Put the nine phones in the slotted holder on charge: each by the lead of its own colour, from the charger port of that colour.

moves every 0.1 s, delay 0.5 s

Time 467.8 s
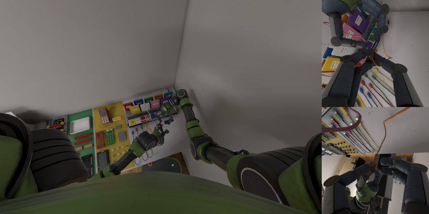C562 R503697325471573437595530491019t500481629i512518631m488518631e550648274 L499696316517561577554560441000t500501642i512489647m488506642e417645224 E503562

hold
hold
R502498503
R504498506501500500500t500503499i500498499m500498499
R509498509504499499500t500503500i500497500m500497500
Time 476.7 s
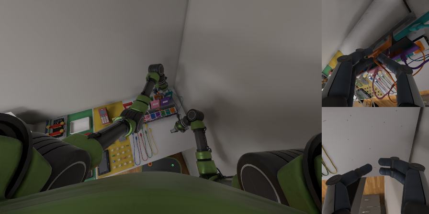C562 R533710314500600501595500530013t500485629i512515630m488515630e555652233 L495688383477597511584526453012t500515646i512486646m488488646e464633304 E503562

L500447491526500509500t500504500
L501448485528499509500t500499500i500501500m500501500
L505458471527500509500t500489497i500508498m500508498
L509469455525500508500t500496500i500503500m500503500
L515483436522500508500t500489497i500508498m500509498
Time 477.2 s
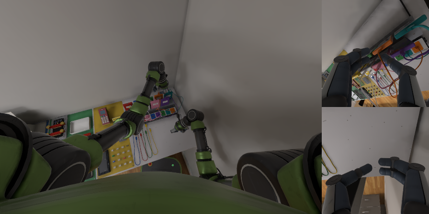C562 R533710314500600501595500530013t500485629i512515630m488515630e555652233 L495677382474594521583533456029t500524646i512478646m488478647e464637298 E503562

L519493422521500507500t500503501i500499501m500499501
L521499413520499506500
L519503410519500506500
L511507413516501505500
R498500499 L500513419512504503500m500499500
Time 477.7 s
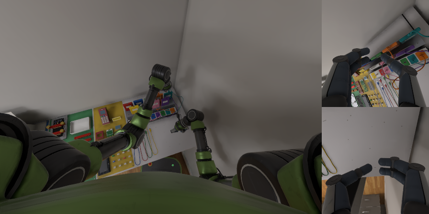C562 R533710314500600501595500530013t500485629i512515630m488515630e555652233 L496660374464578551578555471023t500520645i512480646m488480646e463646280 E503562

R492502500 L483520427507507501500
R484504500501501500500 L469526434503509499500
R469508501 L458530439500511498500
R455512501502502501500 L453532441498511497500
R443515501503502501500 L452533441498512497500
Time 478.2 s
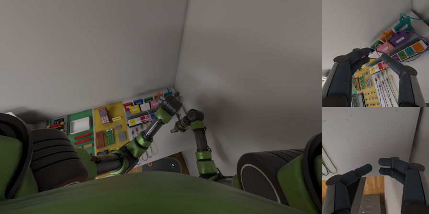C562 R533710315500600501595500530013t500485629i512515630m488515630e555652234 L503660343459560569573567486025t500522645i512479646m488480647e451652255 E503562

R436518501504502502500 L452533441498512497500
R434519501504502502500 L452533441498512497500
R433519501504502502500 L452533442497512497500
R432519502504502502500 L453533444497512497500
R432519502503502502500 L455533448497512497500
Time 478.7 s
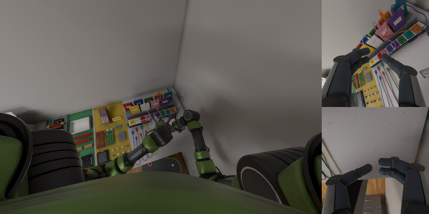C562 R523713315500600502596500529013t500485629i512515630m488515630e557652235 L491671318469558575572566479026t500522645i512479646m488479647e420648236 E503562

R432519503503503502500 L461532462498510497500
R434519503503503502500 L470529477498508498500
R438518504503502502500 L481523492
R444516506503501502500 L490517501
R452513508
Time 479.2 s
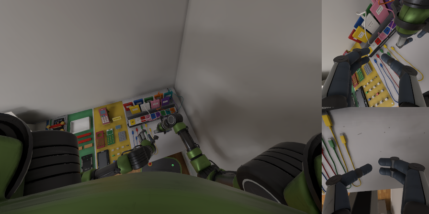C562 R498720317499600507596499526013t500485629i512515630m488515630e555653244 L473684296484561578571562466026t500522645i512479647m488479647e386630233 E503562

R459511509
R469508508 L501501500
R477506507
R487504505
R494502502500500501500
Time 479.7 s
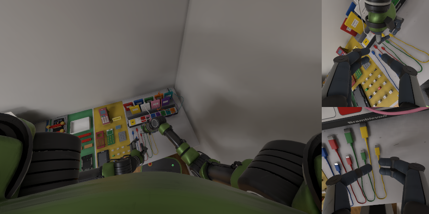C562 R474727318498599510597500524013t500485629i512515630m488515630e546652254 L464694289492563577569560459026t500522645i512479647m488479647e379622229 E503562

hold
hold
hold
hold
hold
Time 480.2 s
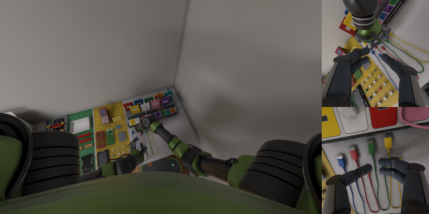C562 R463730322497599511597500524013t500485629i512515630m488515630e540650260 L464695290492563577569560459026t500522645i512479647m488479647e379622227 E503562

R502499500 L502500499
hold
hold
hold
hold
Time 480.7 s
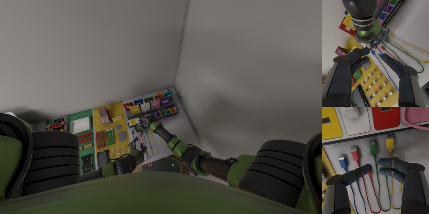C562 R463731322496599511597501524013t500485629i512515630m488515630e539650261 L464694290492563577569560459026t500522645i512479647m488479647e379622227 E503562

R499501504501503498500
R497502509503505495500
R494504516504507494500
R492505521504506494500
R493506521
R495507517
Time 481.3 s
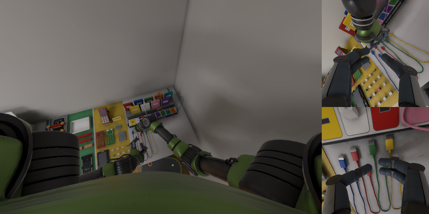C562 R463730322496599511597501524013t500485629i512515630m488515630e539650261 L464695290492563577569560459026t500522645i512479647m488479647e379622228 E503562

R497508511
R499507506
R500505502500501500500
L501499499
Rt500500501
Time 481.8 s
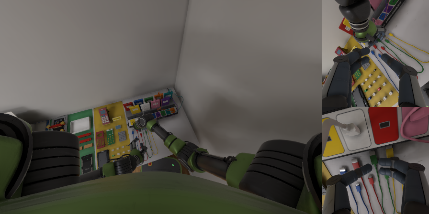C562 R461732329504599514598494517013t500485629i512515630m488515630e533647266 L464695290492563577569560459026t500522645i512479647m488479647e379622228 E503562

Rt500503501i500496501
Rt500502500
Rt500499500i500495500
Ri500495500
Ri500495500
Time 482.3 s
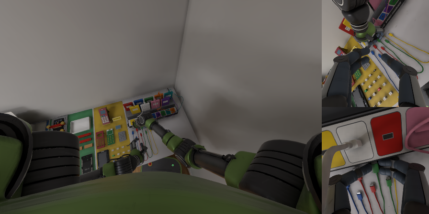C562 R460735331505599515599493516013t500485629i512515630m488515630e531646268 L464695290492563577569560459026t500522645i512479647m488479647e379622228 E503562

Ri500498500
Rt500503499i500499499m500499500
Rt500505498i500499498m500498499
hold
Ri500497498m500498499
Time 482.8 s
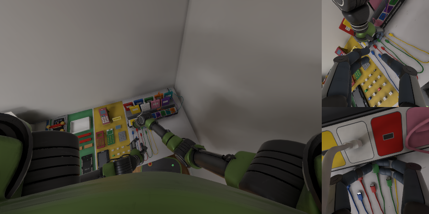C562 R460735331505599515599493516011t500485629i512510631m488515630e531646268 L464694290492563577569560459026t500522645i512479647m488479647e379622227 E503562

R501499500
hold
hold
hold
Rm500498500
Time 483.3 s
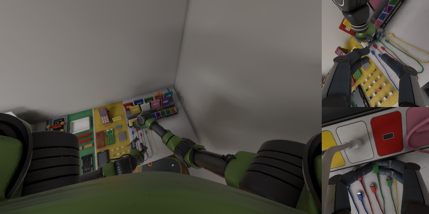C562 R460735331505599515599493516009t500486629i512510631m488514630e531646268 L464694290492563577569560459026t500522645i512479647m488479647e379622227 E503562

hold
R501498498
R501496498
R502493497t500501500i500499500
R502489497
R501489497m500499500
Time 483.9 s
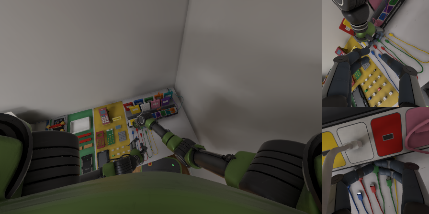C562 R460735331505599515599493516005t500488628i512507629m488514630e531646269 L464694290492563577569560459026t500522645i512479647m488479647e379622227 E503562

R501491497t500501500
R501494498
hold
Rt500502500i500499500m500498499
R501499499
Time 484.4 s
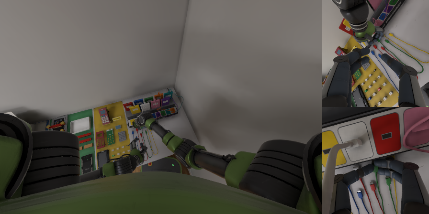C562 R461733331505599514599493516003t500489628i512506629m488512630e533647267 L464694290492563577569560459026t500522645i512479647m488479647e379622227 E503562

Rt500502499
Ri500499500m500497499
Rt500502499
R501498499 L502500499500500501500
R501495499 L502501498
